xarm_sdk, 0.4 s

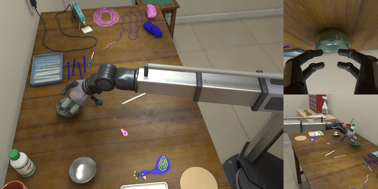R 539 -873 802, 37 -66 -65, 87 49 0, 33, tips 18 -25 130, 18 24 131, -18 24 130, -18 -24 130. Camera 822 -301 1521, -52 -37 -77, -59 81 1
arm.set_servo_cartesian([539.1, -873.3, 802.0, -179.6, 49.5, 119.6])
arm.set_gripper_position(224)
arm.move_thumb(18.4, -24.8, 130.3)
arm.move_index(18.4, 24.4, 130.6)
arm.move_middle(-18.4, 24.0, 130.4)
arm.move_ring(-18.4, -24.0, 130.4)

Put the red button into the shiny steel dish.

arm.set_servo_cartesian([487.7, -836.3, 798.5, -179.7, 48.5, 117.9])
arm.move_thumb(18.4, -24.7, 130.3)
arm.move_index(18.4, 24.5, 130.5)
arm.move_middle(-18.4, 23.8, 130.5)
arm.move_ring(-18.4, -23.8, 130.5)
